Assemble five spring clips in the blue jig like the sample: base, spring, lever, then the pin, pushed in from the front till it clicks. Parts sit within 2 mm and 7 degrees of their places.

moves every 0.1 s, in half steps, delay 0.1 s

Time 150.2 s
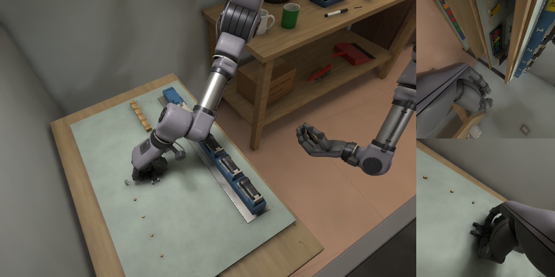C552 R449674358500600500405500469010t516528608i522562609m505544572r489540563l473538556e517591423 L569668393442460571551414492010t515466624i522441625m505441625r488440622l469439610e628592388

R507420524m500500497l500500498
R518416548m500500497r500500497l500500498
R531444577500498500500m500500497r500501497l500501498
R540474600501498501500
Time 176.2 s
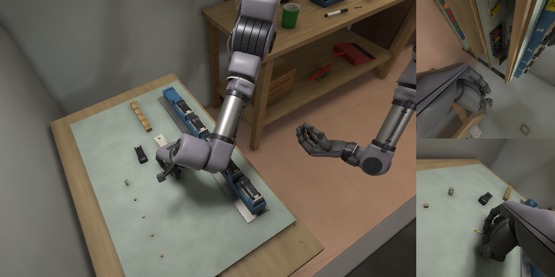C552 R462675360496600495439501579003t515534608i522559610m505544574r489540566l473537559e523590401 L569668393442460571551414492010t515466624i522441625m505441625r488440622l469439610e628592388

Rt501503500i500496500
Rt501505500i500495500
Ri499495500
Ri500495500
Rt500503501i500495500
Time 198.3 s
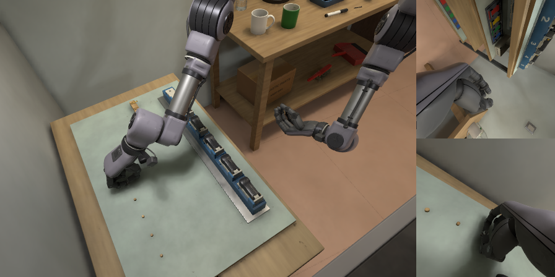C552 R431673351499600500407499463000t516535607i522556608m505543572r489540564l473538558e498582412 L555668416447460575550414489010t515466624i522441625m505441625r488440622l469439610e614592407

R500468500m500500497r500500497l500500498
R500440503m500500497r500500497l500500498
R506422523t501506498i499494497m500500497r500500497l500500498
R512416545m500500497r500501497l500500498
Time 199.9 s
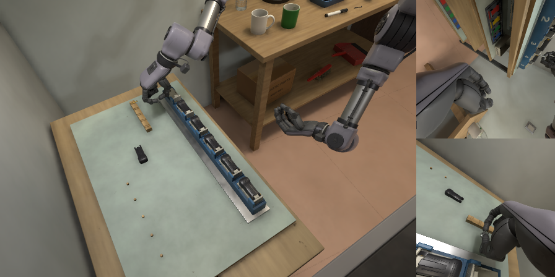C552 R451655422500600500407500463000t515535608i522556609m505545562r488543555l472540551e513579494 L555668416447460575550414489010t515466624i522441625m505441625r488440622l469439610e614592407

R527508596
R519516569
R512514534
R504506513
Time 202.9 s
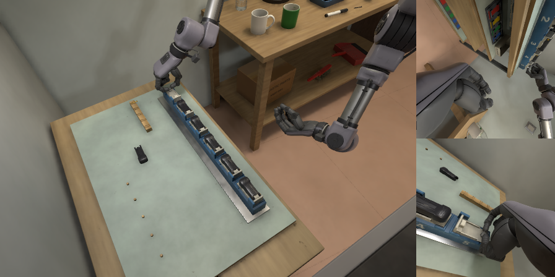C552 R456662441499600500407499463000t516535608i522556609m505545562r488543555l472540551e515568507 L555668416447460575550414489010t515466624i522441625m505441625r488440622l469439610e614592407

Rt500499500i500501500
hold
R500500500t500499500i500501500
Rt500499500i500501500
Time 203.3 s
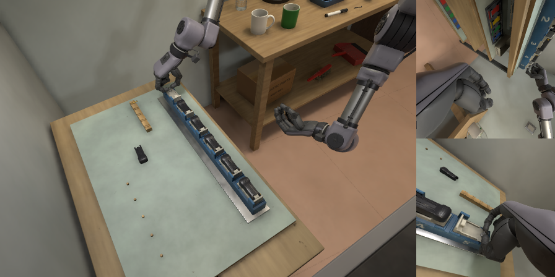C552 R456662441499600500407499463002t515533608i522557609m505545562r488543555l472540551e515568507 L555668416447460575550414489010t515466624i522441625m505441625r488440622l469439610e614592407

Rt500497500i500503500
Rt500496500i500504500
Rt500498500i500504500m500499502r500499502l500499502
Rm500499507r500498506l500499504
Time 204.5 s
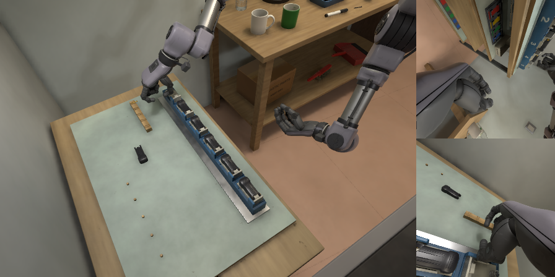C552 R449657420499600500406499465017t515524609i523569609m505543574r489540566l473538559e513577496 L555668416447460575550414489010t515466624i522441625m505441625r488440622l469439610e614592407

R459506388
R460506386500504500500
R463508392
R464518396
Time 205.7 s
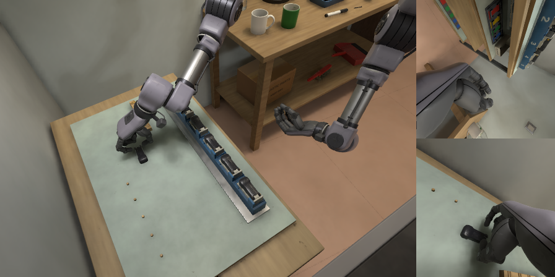C552 R435668380500600500405500469018t515524608i523569609m505544574r489540566l473538559e507592447 L555668416447460575550414489010t515466624i522441625m505441625r488440622l469439610e614592407

R504514493500502500500
R507526484499504501500
R507534487
R503530494
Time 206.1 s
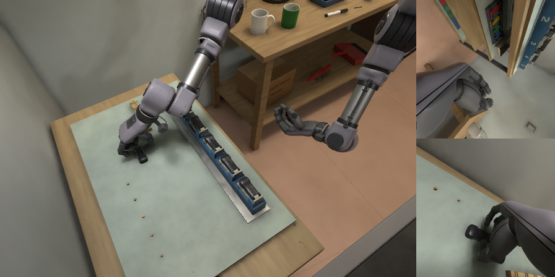C552 R436673377500600499404500470018t515524608i523569609m505544574r489540566l473538559e507592443 L555668416447460575550414489010t515466624i522441625m505441625r488440622l469439610e614592407

R501520499
hold
hold
hold
Rt500502500i500499500
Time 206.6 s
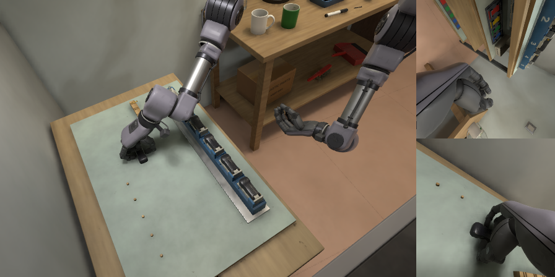C552 R437675377500600499405500470018t515524608i523569609m505544574r489540566l473538559e507591441 L555668416447460575550414489010t515466624i522441625m505441625r488440622l469439610e614592407

Rt500505500i500496500
Ri500496500
Ri500496500
Ri500496500
Rt500497500i500500501
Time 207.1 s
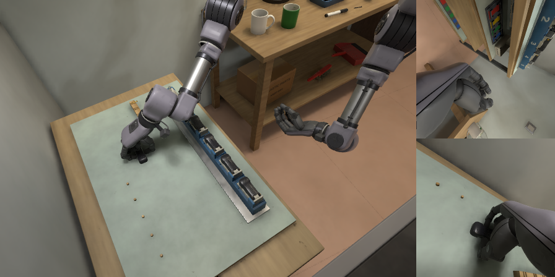C552 R437675377500600499405500470011t515528608i523565609m505544574r489540566l473538559e507592441 L555668416447460575550414489010t515466624i522441625m505441625r488440622l469439610e614592407

Rt500500499i500498499m500500499
Rt501504498i500495497m500500497r500500497l500500498
R500494500t501509497i499491496
R499468501m500500497r500500497l500500497
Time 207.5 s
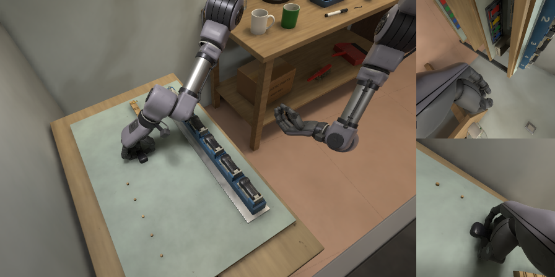C552 R437675377500600499404500470010t515528608i522563609m505544572r489540563l473538558e507592441 L555668416447460575550414489010t515466624i522441625m505441625r488440622l469439610e614592407

R500436503500496500500m500500497r500500497
R504416515500478500500t501508498m500500497l500500498
R510412530500454500500m500500497r500500497l500500498
R518444542500434500500m500500497r500501497l500500498
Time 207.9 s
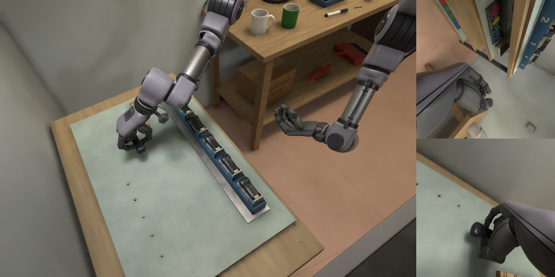C552 R437661379500600499408499460010t515528608i522563609m505544569r489540561l473538556e508592450 L555668416447460575550414489010t515466624i522441625m505441625r488440622l469439610e614592407

R522478549500420500500
R523498553500414500500m500500497r500501498l500501498
R522500555500414500500
R522500555497412500500m500501497r500501498l500501498
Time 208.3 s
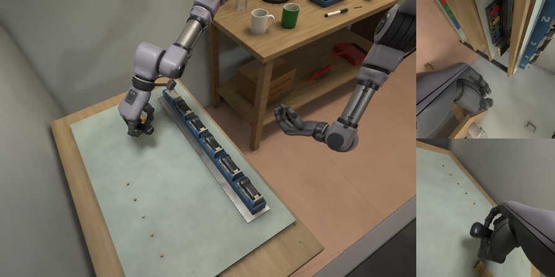C552 R442656390499600500445499417010t515528608i522563609m505544565r488541558l473538553e502587471 L555668416447460575550414489010t515466624i522441625m505441625r488440622l469439610e614592407

R521502553497412500500
R521502553499414499500
R522500552499414499500r500501499l500501499
R521500553499414499500
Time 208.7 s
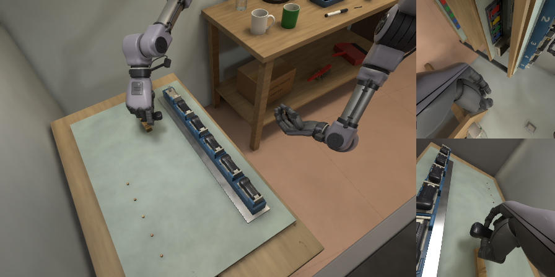C552 R448657402499600498513498401010t515528608i522563609m505545563r488542556l473539552e484573486 L555668416447460575550414489010t515466624i522441625m505441625r488440622l469439610e614592407

R519500555500414497500
R519500555500414497500
R521500553499414499500
R521502553500414497500
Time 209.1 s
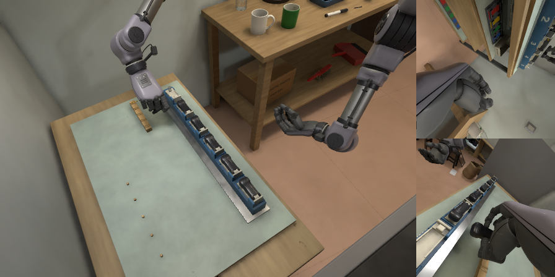C552 R452657412501600498563498422010t515528608i522563609m505545563r488543555l472540551e477568485 L555668416447460575550414489010t515466624i522441625m505441625r488440622l469439610e614592407

R519502555501412499500
R519502552501414499500
R521502553501414499500
R521502553501416499500
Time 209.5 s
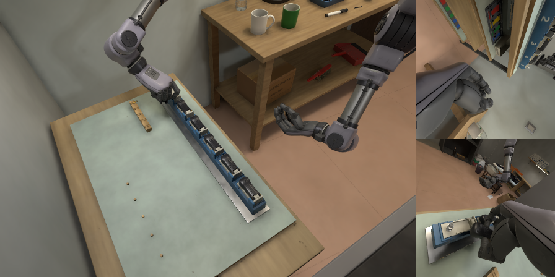C552 R457657423503600498597497475010t515528608i522563609m505545563r488543555l472540551e476570481 L555668416447460575550414489010t515466624i522441625m505441625r488440622l469439610e614592407

R521502551501418499500
R516504541503434500500
R510506530503452500500
R506504517503474500500
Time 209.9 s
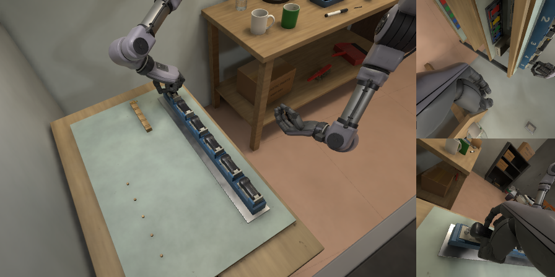C552 R461657433504600499596497528010t515528608i522563609m505545563r488543555l472540551e482575478 L555668416447460575550414489010t515466624i522441625m505441625r488440622l469439610e614592407

hold
hold
hold
R496512504499502501500
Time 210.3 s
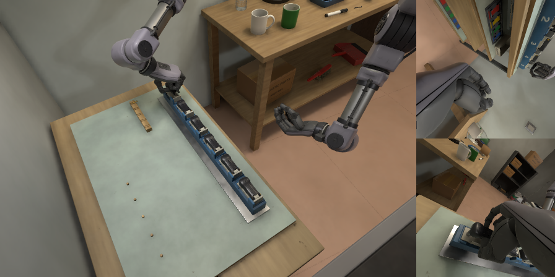C552 R461657434504600500594496535010t515528608i522563609m505545563r488543555l472540551e484577477 L555668416447460575550414489010t515466624i522441625m505441625r488440622l469439610e614592407

R494522506496506501500
R496524504
R499518501
R499510499
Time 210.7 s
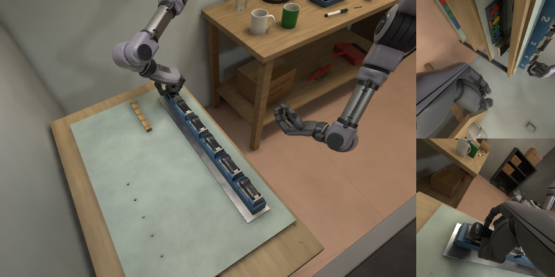C552 R460661435504600498595497532010t515528608i522563609m505545563r488543555l472540551e484577477 L555668416447460575550414489010t515466624i522441625m505441625r488440622l469439610e614592407

hold
R500500500
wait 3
R501500499
Rt501504499i500496499
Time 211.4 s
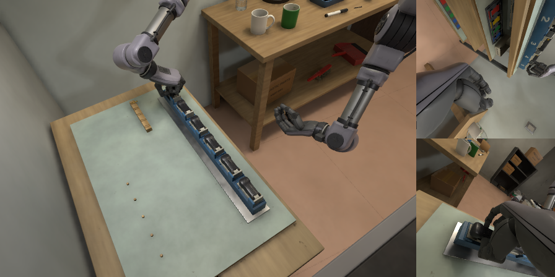C552 R460662435503600498595497533010t515528608i522563609m505545563r488543555l472540551e485578476 L555668416447460575550414489010t515466624i522441625m505441625r488440622l469439610e614592407

Rt500499500i500500501
Ri500501500
Rt500499500
Rt500499500i500501499
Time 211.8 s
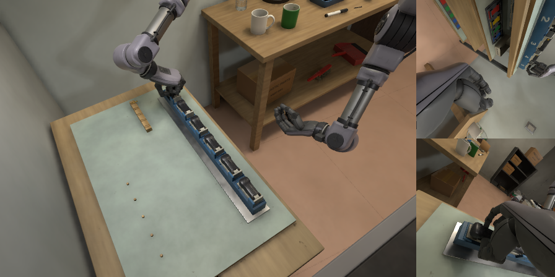C552 R461662435503600498595497533012t515527608i522563610m505545563r488543555l472540551e485578476 L555668416447460575550414489010t515466624i522441625m505441625r488440622l469439610e614592407

Rt500498500i500502500
Rt500497500i500503500
Rt500498500m500500501r500500501l500500501
Rt501500500m500499505r500499505l500499504
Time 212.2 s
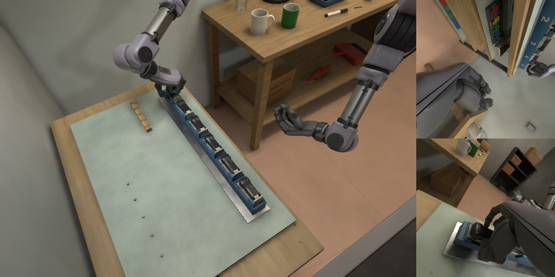C552 R460662435503600498595497533015t515525608i523566610m505545563r488543555l472540551e485578476 L555668416447460575550414489010t515466624i522441625m505441625r488440622l469439610e614592407

Rm500498507l501498505
R497482500500506500500m500498508r500499505l500498505
R494452500501514499500m500500507r500498507l500499505
R489450503506536500500t500504500i500496500
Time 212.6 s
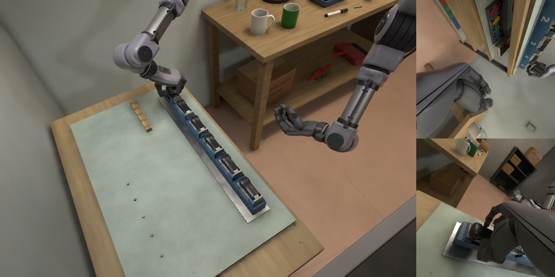C552 R461661435503600498595497531015t515525608i523567610m505543570r488542560l473538556e484577477 L555668416447460575550414489010t515466624i522441625m505441625r488440622l469439610e614592407

R482472502510568501500t500505500i500495500
R479492502511588503500i500495500
R476500502511594503500i500495500
R476502502511596503500t500502500
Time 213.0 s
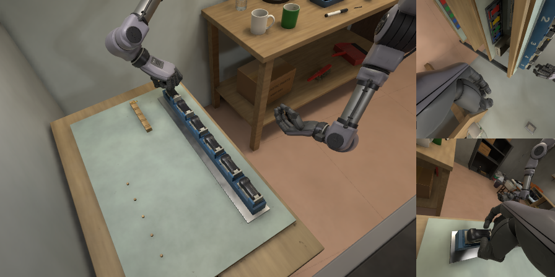C552 R457654435502600504599498488009t516529608i522563610m505543574r489540566l473538560e475566486 L555668416447460575550414489010t515466624i522441625m505441625r488440622l469439610e614592407

R473504502510598504500
R473504502507598507500t500503500
R473504502509598508500t500500499i500498499
R476502505507594510500t501503498i500496498m500500498r500500498l500500498
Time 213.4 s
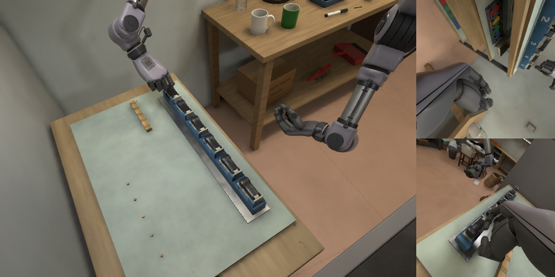C552 R452655435504599510569505427005t516532608i522559610m505543574r489540566l473538560e470554494 L555668416447460575550414489010t515466624i522441625m505441625r488440622l469439610e614592407

R476504505504588510500t500501500i500501500m500500501r500501500l500501500
R479504505503580511500i500502501m500500501r500500501l500500501
R482502502502574510500m500500501r500500501l500500501
R483502500502572510500
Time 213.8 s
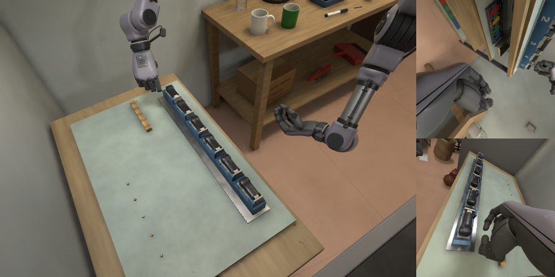C552 R446655436504599513504512401003t516533608i522559609m505543575r489540566l473538560e474548504 L555668416447460575550414489010t515466624i522441625m505441625r488440622l469439610e614592407

R483502500500570511500
R483502500499572513500
R483504503499574513500
R480504503499582513500
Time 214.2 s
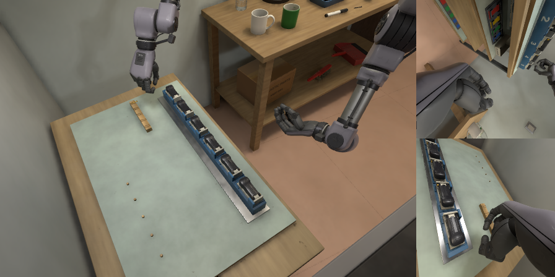C552 R443656436504599511460512409003t516533608i522559610m505544574r489540566l473538560e484554507 L555668416447460575550414489010t515466624i522441625m505441625r488440622l469439610e614592407

R477504503499590516500
R475504503497596517500
R476504502495596517500
R476504502495596517500
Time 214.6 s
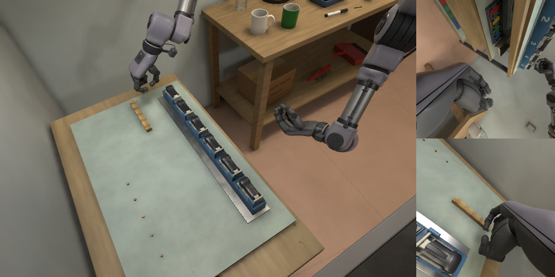C552 R438656437501600507409504458003t516533608i522559610m505544574r489540566l473538560e499568503 L555668416447460575550414489010t515466624i522441625m505441625r488440622l469439610e614592407

R475504503493598516500
R476504502492598514500
R477504503493596513500
R477502503495594511500
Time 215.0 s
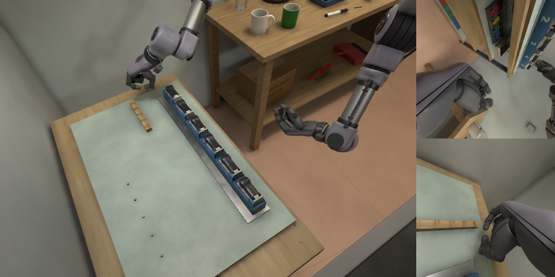C552 R433657437495600503402495519003t516533608i522559610m505544574r489540566l473538560e503577493 L555668416447460575550414489010t515466624i522441625m505441625r488440622l469439610e614592407

R477504503493596510500
R476512502492598509500
R477524503493590507500
R484540502496564504500
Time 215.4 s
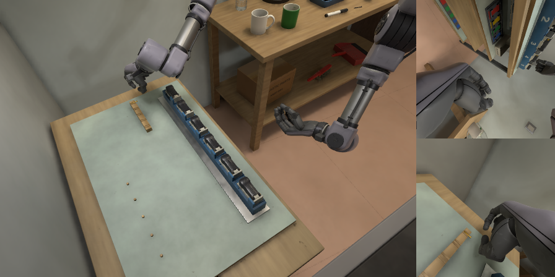C552 R427659438489599501445493583003t516533608i522559610m505544574r489540566l473538560e498586471 L555668416447460575550414489010t515466624i522441625m505441625r488440622l469439610e614592407

R494552500499532501500
R501542501
R501518501501502501500
hold
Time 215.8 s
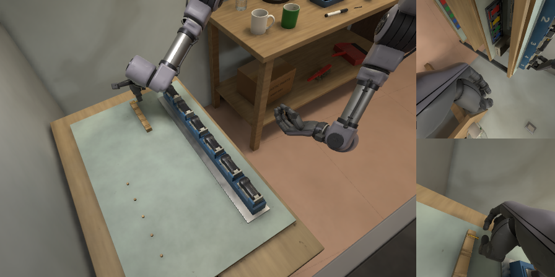C552 R426668438489599502464494593003t516533608i522559610m505544574r489540566l473538560e497587462 L555668416447460575550414489010t515466624i522441625m505441625r488440622l469439610e614592407

hold
R497510492
R496520487
R496520487
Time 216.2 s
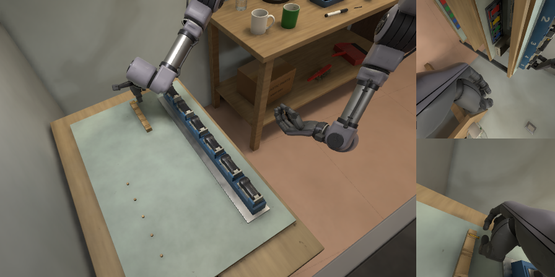C552 R426668438488599503465493593003t516533608i522559610m505544574r489540566l473538560e497588461 L555668416447460575550414489010t515466624i522441625m505441625r488440622l469439610e614592407

R497514497
R499508501
hold
hold
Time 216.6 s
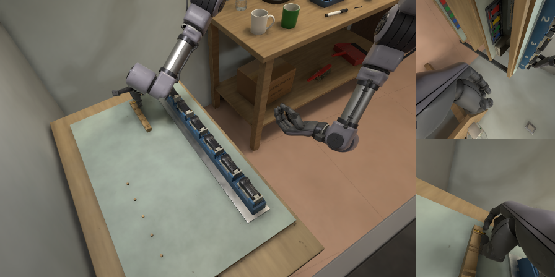C552 R425672436488599503464493593003t516533608i522559610m505544574r489540566l473538560e497588457 L555668416447460575550414489010t515466624i522441625m505441625r488440622l469439610e614592407

hold
Rt500504500i500496500
Rt500505500i500495500
Rt500505500i500495500
Rt500504500i500495500
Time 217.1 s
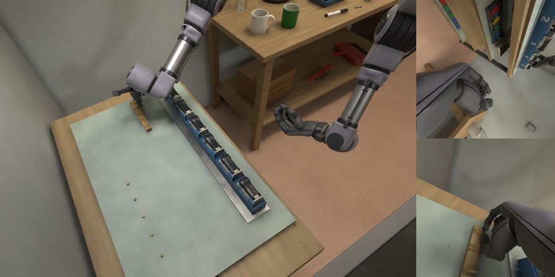C552 R425672436488599503464493593000t516536608i522556610m505544574r489540566l473538560e497588457 L555668416447460575550414489010t515466624i522441625m505441625r488440622l469439610e614592407

Rt500503500i500495500
Rt499500500i500501500
Rt500501498i500498497
Rt501504497i500495496m500500497r500500497l500500498
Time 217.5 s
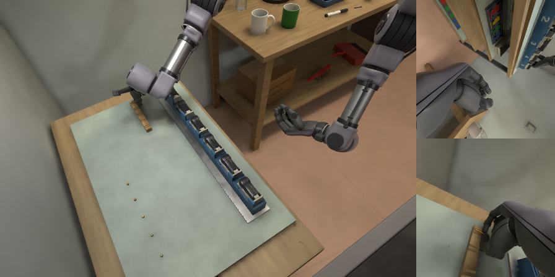C552 R425672437488599503464493593000t515539609i521554610m505544574r489540566l473538560e497588457 L555668416447460575550414489010t515466624i522441625m505441625r488440622l469439610e614592407

Rt501505497i499493496
Rm500500497r500500497l500500497
R499498499t501506497m500500497r500500497
R499492499m500500497r500500497l500500498
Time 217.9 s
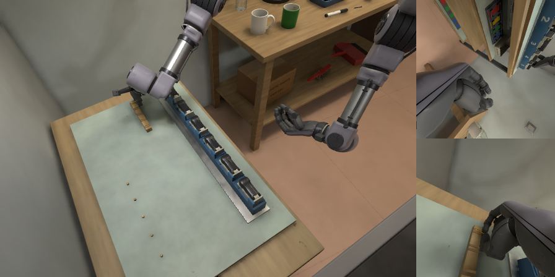C552 R425672437488599503464493593000t515538608i521553609m505544571r489540563l473538557e497588457 L555668416447460575550414489010t515466624i522441625m505441625r488440622l469439610e614592407

R501476501m500500497r500500497l500500498
R504450504
R524432507496502496500m500500497r500501497l500500498
R555424506489502489500
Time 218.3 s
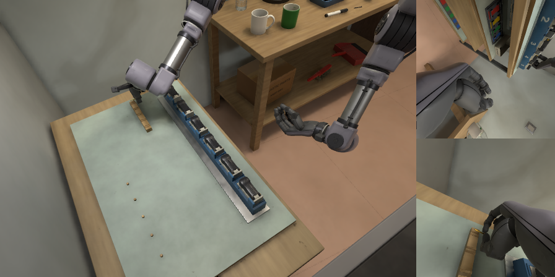C552 R426666437488599503464493593000t515538608i521553610m505544568r489540560l473538555e497588461 L555668416447460575550414489010t515466624i522441625m505441625r488440622l469439610e614592407

R585442504484502482500m500500497r500501498l500501498
R606470503478504476500
R619492498474504472500m500501498r500501499l500501498
R619502498473504471500
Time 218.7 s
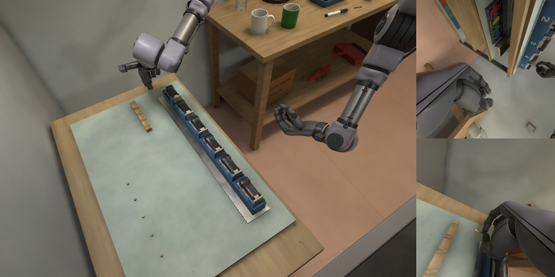C552 R442654437499600492466507594000t515538608i521553610m505544565r488541557l473539553e500583480 L555668416447460575550414489010t515466624i522441625m505441625r488440622l469439610e614592407

R622504498473504471500
R619508498473504471500m500501499r500501499l500501499
R593520496477504475500
R551540494486502483500
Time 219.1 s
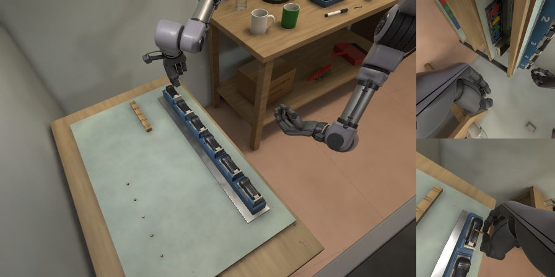C552 R467655436517595473472531591000t515538608i521553610m505545563r488542556l472539551e509579492 L555668416447460575550414489010t515466624i522441625m505441625r488440622l469439610e614592407

R514540491
R503522494t501504498i499495497
Ri500496498
Rt501503499i500497498m500499501r500499501l500500501
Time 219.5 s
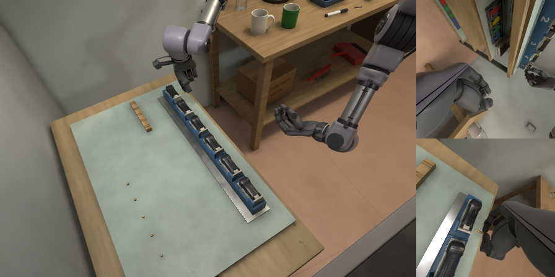C552 R474661435524591467475538589000t515538608i521553610m505545563r488543556l472540551e513580492 L555668416447460575550414489010t515466624i522441625m505441625r488440622l469439610e614592407

Rm500499503r500499502l500500502
R497500500499498499500r500499503l500499502
R494498497500492497500l500499502
R491498497501488499500
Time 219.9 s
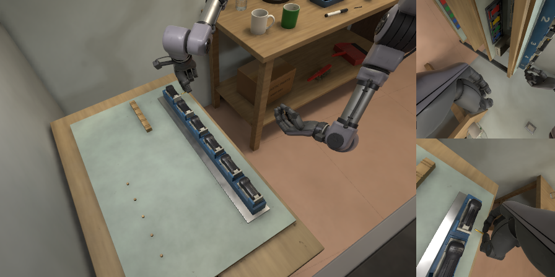C552 R474661435525591467475539589000t515538608i521553610m505544566r488542558l472539553e512580492 L555668416447460575550414489010t515466624i522441625m505441625r488440622l469439610e614592407

R490498493500490500500
R490500496499494499500
R490500496
R493500496500498500500
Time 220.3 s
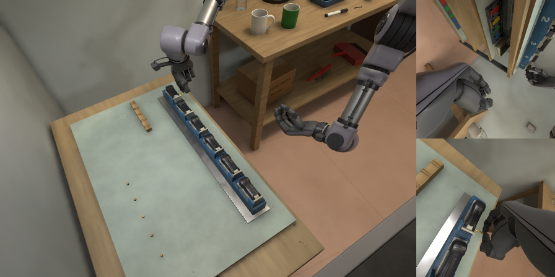C552 R472661434528591469470539587000t515538608i521553610m505544566r488542559l473539554e511580491 L555668416447460575550414489010t515466624i522441625m505441625r488440622l469439610e614592407

hold
hold
hold
hold
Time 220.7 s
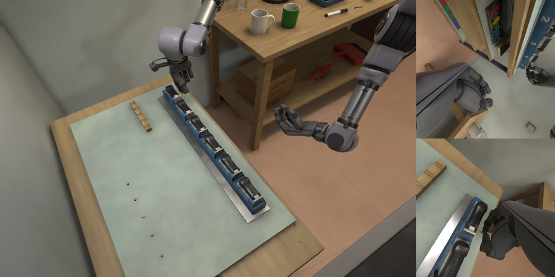C552 R471661434528591469469539587000t515538608i521553610m505544566r488542559l473539554e510580491 L555668416447460575550414489010t515466624i522441625m505441625r488440622l469439610e614592407

R497500497
R491500494
R490498493
R490498493
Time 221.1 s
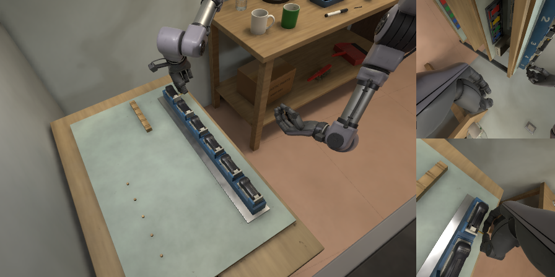C552 R470661433528591469469539587000t515538608i521553609m505544566r488542559l473539554e509580490 L555668416447460575550414489010t515466624i522441625m505441625r488440622l469439610e614592407

hold
Ri500497499m500500501
Rt501502499i500497499
Rt501503499i500497499m500500499r500500499l500501499
